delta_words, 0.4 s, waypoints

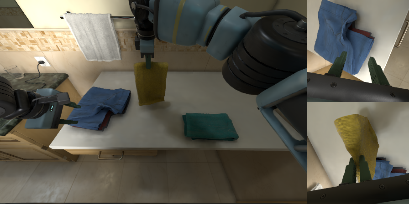R -22 210 440, -1 97 24, 1 24 -97, 9. L -300 312 239, 8 88 48, 0 48 -88, 49. Base. Head 0 46. Camera 1259, 0 72 70, 100 0 0

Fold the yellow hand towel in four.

R right 0 tipaway 0 close 4
